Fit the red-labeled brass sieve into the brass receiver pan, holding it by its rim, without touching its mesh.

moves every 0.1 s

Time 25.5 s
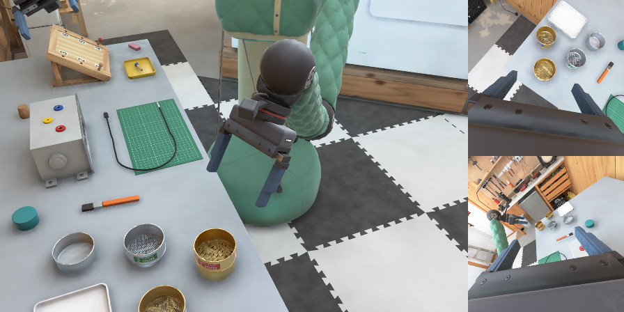C540 R402584471540532414412538473110e336595633 L499622384461584462431500572110e554663492

hold
hold
hold
hold
hold
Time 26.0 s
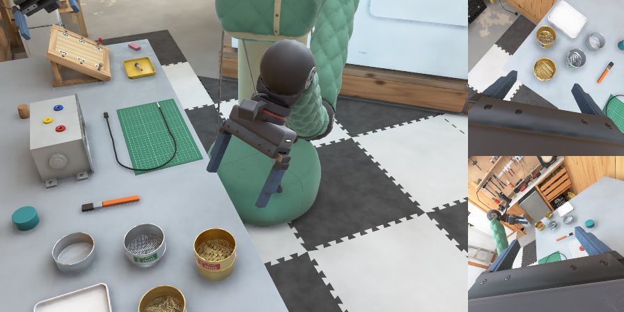C540 R402584471540532414412538473110e336595633 L499622384461584462431500572110e554663492

hold
hold
hold
hold
hold
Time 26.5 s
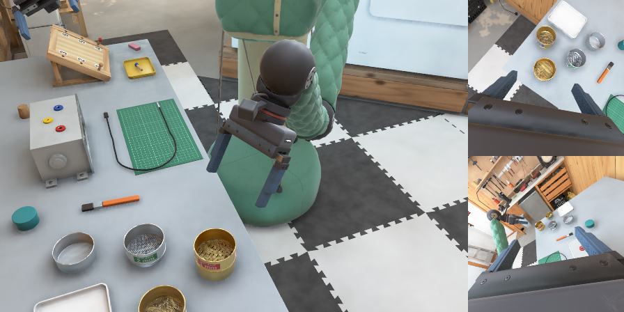C540 R402584471540532414412538473110e336595633 L499622384461584462431500572110e554663492

done
